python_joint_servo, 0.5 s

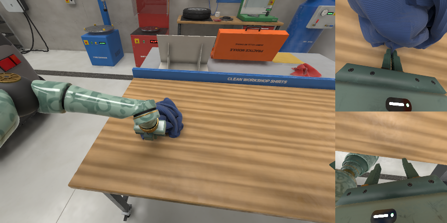R joints 138 87 -117 124 -125 125 -27, 355 -404 1034, -2 0 -100, 34 -94 -1, 59. L joints 99 28 -111 106 -137 80 62, 507 102 865, 30 -1 -96, -2 -100 0, 5. Torso joints 296. Base. Head 6 43. Camera 166 8 1336, 73 7 -68, 10 -100 0
right.servo_j([2.417, 1.524, -2.035, 2.169, -2.175, 2.188, -0.466])
right.gripper.move(0.059)
left.servo_j([1.727, 0.487, -1.930, 1.848, -2.387, 1.391, 1.085])
left.gripper.move(0.005)
torso.move(0.296)
base.move(0.000, 0.000, 0.000)
head.move(0.100, 0.751)

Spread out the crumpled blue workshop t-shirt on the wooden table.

left.servo_j([1.928, 0.524, -1.845, 1.922, -2.301, 1.517, 1.008])
left.gripper.move(0.002)
